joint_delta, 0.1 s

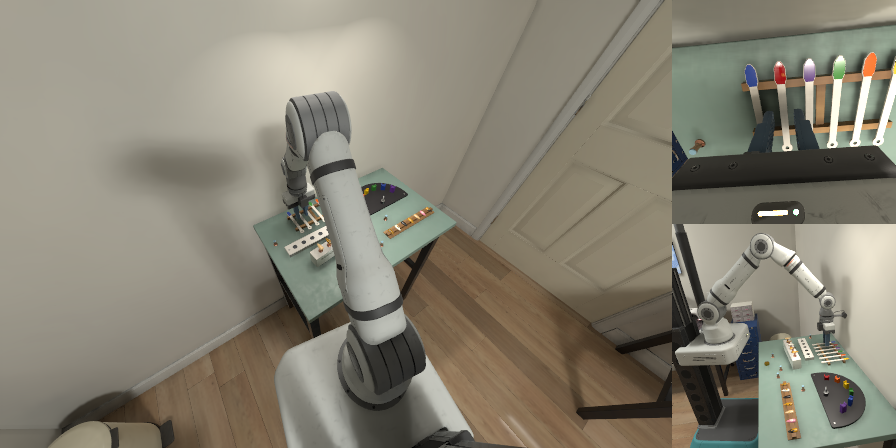R joints 0 43 96 0 41 -11, 630 1 38, 0 0 -100, 20 -98 0, 24. Torso joints 478. Camera -4 120 706, 60 -25 -76, -39 -92 0

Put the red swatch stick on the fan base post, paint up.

R500514500500486500500
